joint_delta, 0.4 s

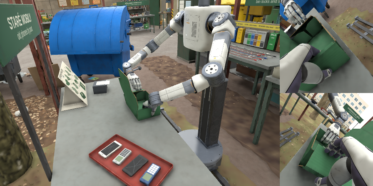R joints 37 37 -59 67 126 -63 -101, 495 -125 887, -3 47 -88, -6 88 47, 66, tips 15 6 124, 21 88 126, 4 87 125, -13 88 122, -27 86 110. L joints 43 38 -72 68 112 -54 -91, 499 161 831, -1 -14 -99, 7 99 -14, 3, tips 16 -45 123, 21 -64 125, 4 -63 125, -12 -63 120, -28 -62 109. Torso joints 850. Base. Camera 865 1117 1499, -26 -85 -45, -94 32 -6

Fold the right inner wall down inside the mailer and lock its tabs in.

R536472439554425585602501t500500500i500500500m500500500r500500500l499504499 L501499500499500500500497t502471485i499518494m501510496r500501500l501501500 B500500500
